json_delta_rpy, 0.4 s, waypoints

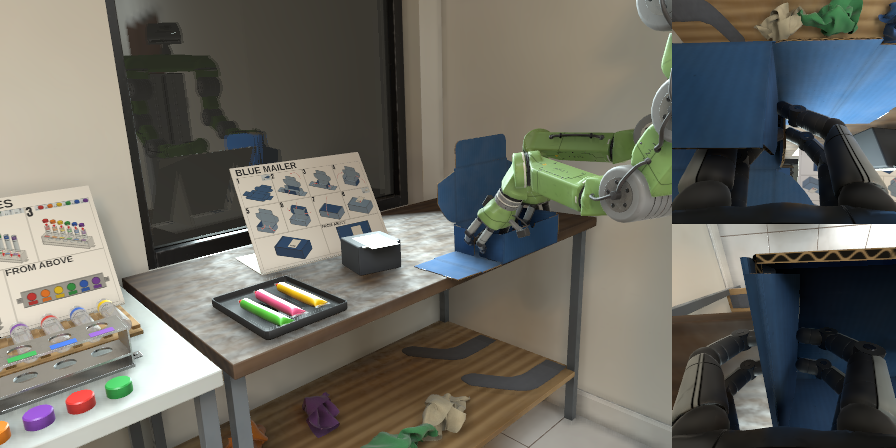R 567 -208 18, 7 0 -100, 4 100 0, 22, tips 19 -18 131, 18 20 131, -18 20 131, -18 -18 131. L 566 39 36, 55 -4 -83, 8 100 1, 0, tips 18 -3 141, 18 -16 147, -18 -6 143, -18 8 144. Base. Camera -193 1085 426, 77 -59 -24, -62 -78 -7

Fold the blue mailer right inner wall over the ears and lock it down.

{"right": {"position": {"x": 0.2, "y": -1.7, "z": 1.4}, "rotation": {"roll": 0.9, "pitch": 0.0, "yaw": 0.0}, "grip": 0.00, "thumb": {"thumb_x": 0.0, "thumb_y": 18.0, "thumb_z": -12.8}, "index": {"index_x": 0.0, "index_y": -28.3, "index_z": -18.7}, "middle": {"middle_x": 0.0, "middle_y": -27.6, "middle_z": -17.8}, "ring": {"ring_x": 0.0, "ring_y": 26.8, "ring_z": -19.6}}, "left": {"position": {"x": -0.3, "y": 0.2, "z": -0.6}, "rotation": {"roll": 0.1, "pitch": -0.2, "yaw": 0.2}, "thumb": {"thumb_x": 0.1, "thumb_y": -10.6, "thumb_z": -6.8}, "index": {"index_x": 0.0, "index_y": 15.4, "index_z": -5.6}, "middle": {"middle_x": 0.0, "middle_y": 15.6, "middle_z": -8.3}, "ring": {"ring_x": 0.0, "ring_y": -15.9, "ring_z": -7.6}}, "base": {"forward": -0.2, "left": -0.1, "turn_left": 0.0}}
